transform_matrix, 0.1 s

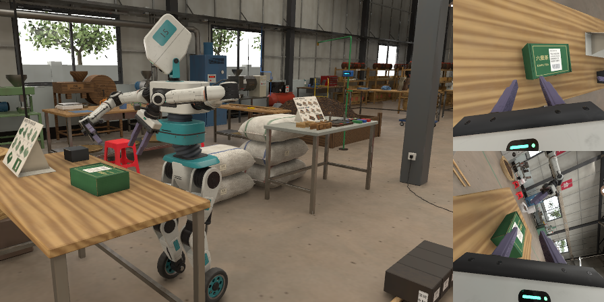R 426 -230 206, 25 96 -15, 50 0 87, 60. L 469 196 211, 24 -42 -88, 0 -90 43, 60. Base. Camera 1410 1633 556, -72 -67 -21, -68 73 0
right matrix: -0.828 0.501 0.253 0.426 0.292 0.000 0.956 -0.230 0.479 0.866 -0.146 0.206; gripper: 0.060
left matrix: 0.972 -0.001 0.236 0.469 0.101 -0.901 -0.421 0.196 0.213 0.433 -0.876 0.211; gripper: 0.060
base: 0.000 0.000 0.000

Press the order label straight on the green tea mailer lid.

done
